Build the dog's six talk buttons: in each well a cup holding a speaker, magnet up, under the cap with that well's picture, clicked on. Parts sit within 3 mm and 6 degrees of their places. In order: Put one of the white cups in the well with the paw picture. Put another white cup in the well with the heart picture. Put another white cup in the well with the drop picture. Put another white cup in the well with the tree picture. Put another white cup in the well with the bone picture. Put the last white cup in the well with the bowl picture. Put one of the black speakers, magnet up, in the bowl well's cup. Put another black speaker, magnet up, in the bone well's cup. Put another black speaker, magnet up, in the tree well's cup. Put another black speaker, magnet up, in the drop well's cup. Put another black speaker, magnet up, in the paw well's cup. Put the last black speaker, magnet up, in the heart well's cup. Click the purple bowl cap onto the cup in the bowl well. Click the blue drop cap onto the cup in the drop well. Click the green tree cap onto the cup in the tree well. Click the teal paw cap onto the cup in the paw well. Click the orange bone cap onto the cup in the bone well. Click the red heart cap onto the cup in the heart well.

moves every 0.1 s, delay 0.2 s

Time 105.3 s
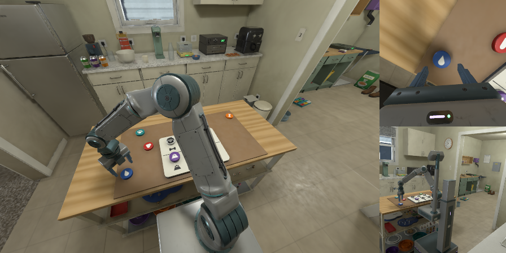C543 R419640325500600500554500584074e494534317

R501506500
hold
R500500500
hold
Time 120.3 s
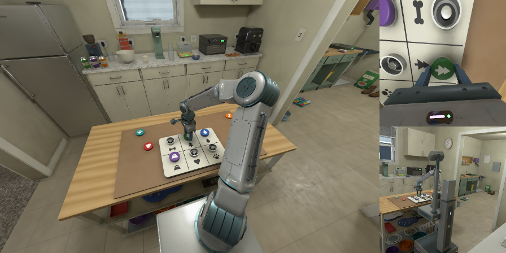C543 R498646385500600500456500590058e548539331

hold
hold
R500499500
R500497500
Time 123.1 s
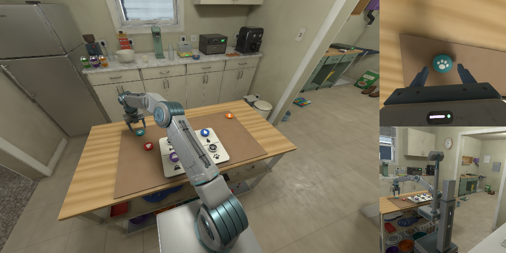C543 R415644400500600500585500553074e481570345

hold
R500506500
R500512500
R501519499
R501519499
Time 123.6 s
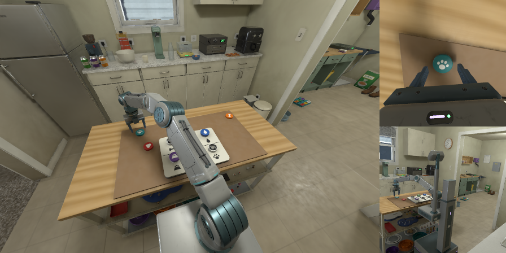C543 R415646400500600500585500553074e481570345

R501516500
R500511500
hold
hold
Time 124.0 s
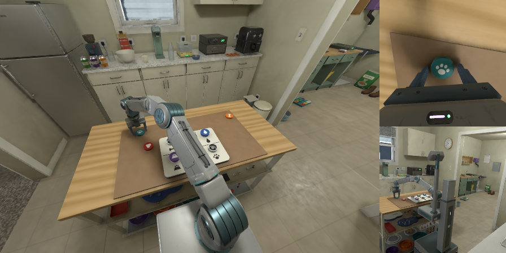C543 R415653400500600500585500553074e481572346

hold
R500500500500500500475
hold
hold
hold
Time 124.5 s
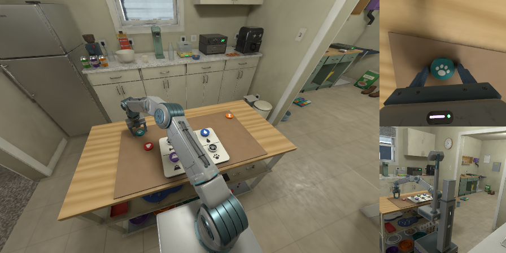C543 R415653400500600500585500553072e481572346

hold
hold
R508490498
R519478495499499499500e519478499
R537464489498498499500
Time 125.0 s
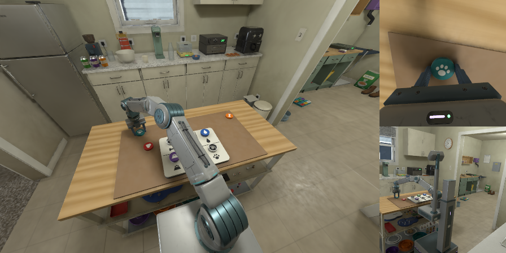C543 R415653399500600500585500553058e481573346

R553460484497498499500
R565468480497498498500
R570482479497498498500
R572494478496497497500
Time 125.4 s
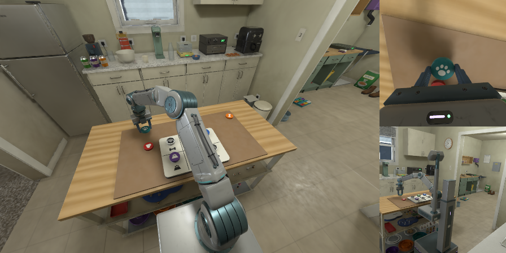C543 R434639394501600498584500555058e498553342

R573498478496497497500
R573499478496498498500e543473479
R572500478496498498500e541476478
R572499478496498498500
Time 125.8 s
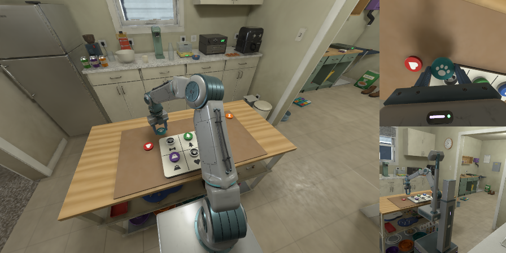C543 R463637385505600494581500558058e516539333

R572499478497497497500
R571500479497497497500
R571500479497497497500
R571500479497498498500
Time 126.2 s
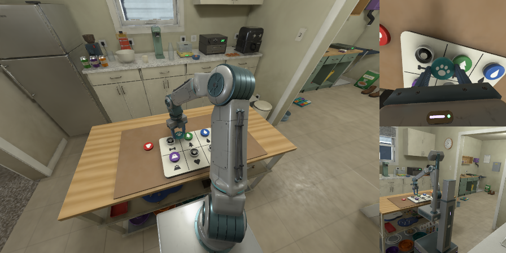C543 R489637377508599491580500561058e527532325

R571499478497498498500
R568499479497498498500
R562500481497498497500
R546501486498498498500
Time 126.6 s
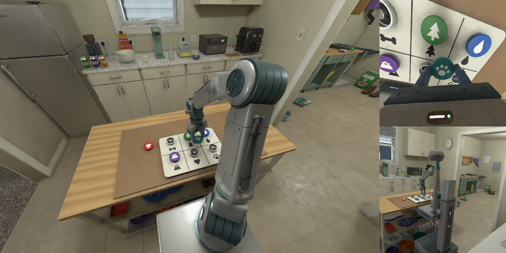C543 R517637369510599487577500563058e536526314

R530504492498499498500
R514507497499499499500e508502502
R505509499
R500508500
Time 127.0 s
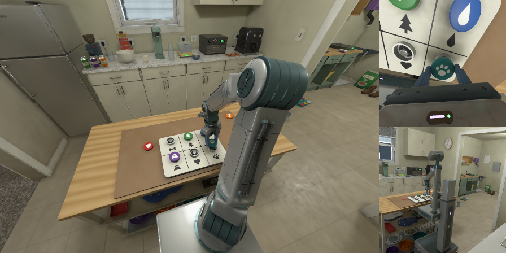C543 R534639364513598484576500565058e541524308

R499505500
R499503500
R500501500
hold
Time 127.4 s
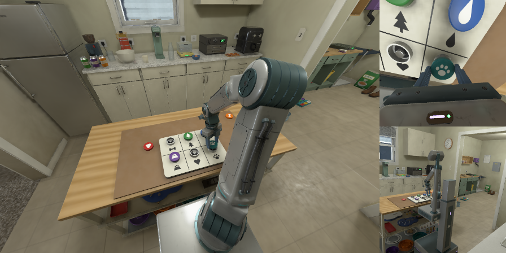C543 R534641364513598484576500565058e542525310

hold
R500502499
R501505498
R501506498
R501505498
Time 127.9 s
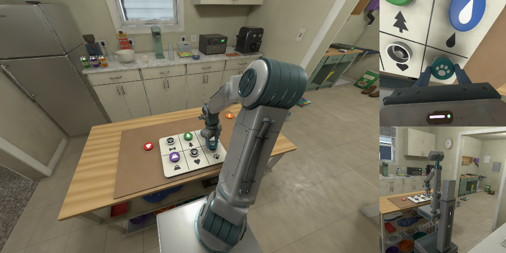C543 R534642364513598484576500565058e542525310

R502504498501500500500
R503503497502500501500
R502503498504500504500
R501503499506500506500
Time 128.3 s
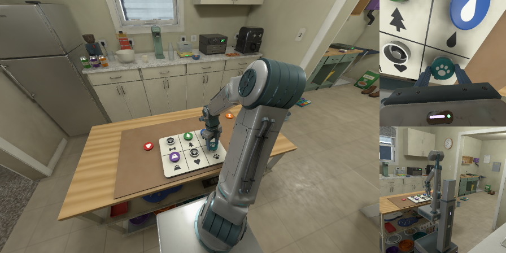C543 R535644363513598485576500565058e542525310

R500504499507500506500
R500503500507500506500
R500504500507500506500
R500506501506500505500
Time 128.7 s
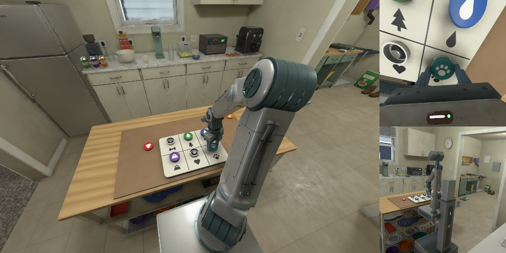C543 R535645362506600494576500565058e543524307

R499507500
R499508500501500501500
hold
R500508500
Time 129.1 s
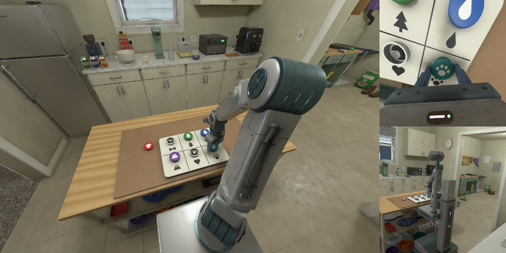C543 R535646363501600500576499565058e544523304

hold
hold
R500504500
R500501500499500500516
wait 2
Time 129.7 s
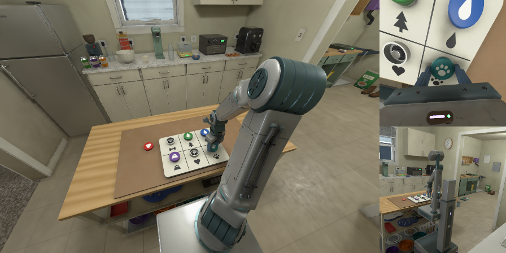C543 R535646363500600501576500565058e544523304

hold
R500497500
R501489502500501500500
R503481506501502500500
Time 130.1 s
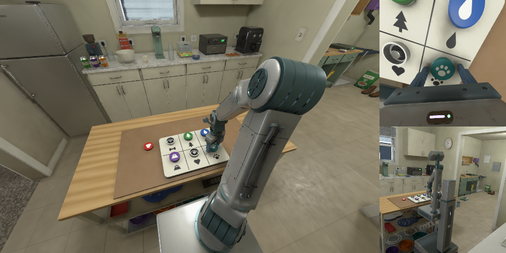C543 R535646363500600500576500565074e544523304

R509478518501504501500
R517481533501507501500
R526489549502511502500
R531496559503514502500
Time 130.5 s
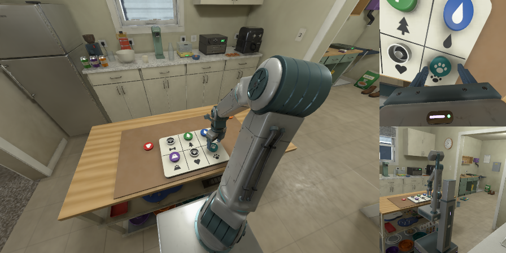C543 R537640366500600501577500563074e544522302

R534500564503515502500
R534501566503515501500e525529540
R534501566503515501500
R535501566504515501500
